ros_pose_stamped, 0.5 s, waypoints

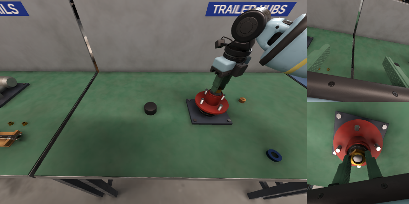R 573 -242 143, 1 1 -100, 44 -90 0, 29. L 330 445 389, 92 -9 -38, -9 -100 2, 110. Base. Camera 208 2 427, 70 1 -71, 2 -100 0
right_pose: {position: {x: 0.5728, y: -0.2415, z: 0.1432}, orientation: {x: -0.974, y: -0.225, z: -0.007, w: 0.001}}
right_gripper: {position: 0.0293}
left_pose: {position: {x: 0.3304, y: 0.4450, z: 0.3892}, orientation: {x: 0.830, y: -0.030, z: 0.556, w: 0.033}}
left_gripper: {position: 0.1100}
base: {forward: 0.0000, left: 0.0000, turn_left: 0.000}

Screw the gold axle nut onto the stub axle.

right_pose: {position: {x: 0.5717, y: -0.2415, z: 0.1423}, orientation: {x: -0.951, y: 0.310, z: -0.001, w: 0.003}}
right_gripper: {position: 0.0000}
left_pose: {position: {x: 0.3299, y: 0.4449, z: 0.3894}, orientation: {x: 0.830, y: -0.030, z: 0.556, w: 0.034}}
base: {forward: -0.0001, left: -0.0001, turn_left: 0.000}
